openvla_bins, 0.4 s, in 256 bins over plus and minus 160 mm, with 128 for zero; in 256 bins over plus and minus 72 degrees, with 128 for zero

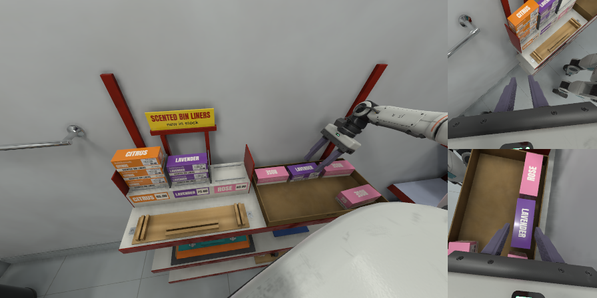R 389 62 654, -41 73 55, -17 -65 74, 63. L -449 94 212, 18 43 88, 90 29 -33, 30. Base. Head -30 41. Camera 565, 0 -75 -66

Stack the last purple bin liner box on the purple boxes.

116 145 141 128 128 128 125 128 128 128 128 128 128 60 128 128 128 128 128
